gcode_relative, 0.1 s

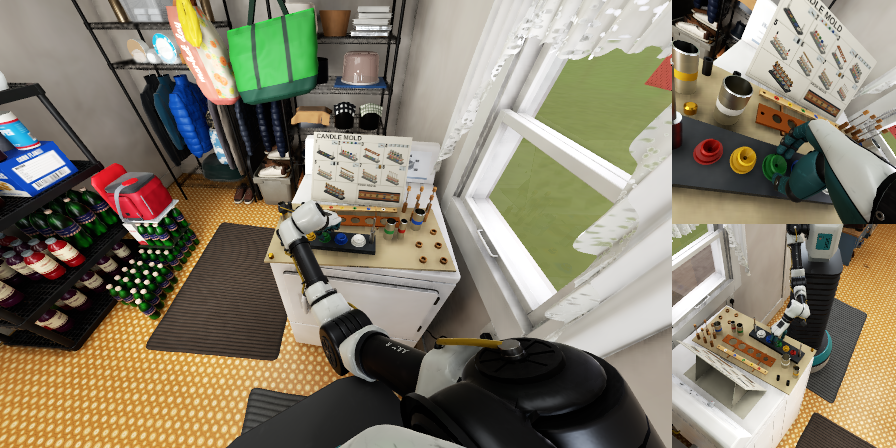R 595 -248 977, 8 -3 -100, 65 -76 7, 28, tips 13 26 124, 23 69 125, 6 69 126, -10 43 56, -22 41 51. Base. Head -26 43. Camera 68 -39 1558, 66 -32 -69, -44 -90 0

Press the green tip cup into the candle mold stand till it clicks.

G91 G1 X-0.2 Y-0.7 Z10.9 A0.0 B0.0 C0.5 S43.8
M100 (index) -0.1 -1.2 -0.2
M100 (ring) 0.0 -2.0 1.0
M100 (little) 1.0 -2.0 2.0
